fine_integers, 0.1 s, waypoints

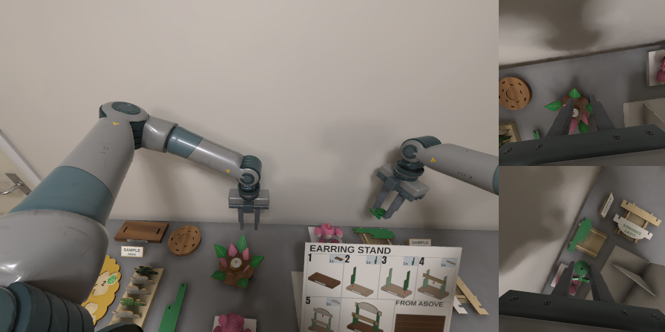R 746 -225 210, 0 0 -100, -77 -64 0, 35. L 536 209 153, 0 0 -100, 36 -93 0, 40. Base. Camera 138 35 752, 74 32 -60, 39 -92 0
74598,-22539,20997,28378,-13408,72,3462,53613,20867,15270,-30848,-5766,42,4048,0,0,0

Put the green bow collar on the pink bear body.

72971,-14612,19350,31241,-3392,17,0,53600,20906,15354,-30873,-5857,-132,4048,-35,14,1
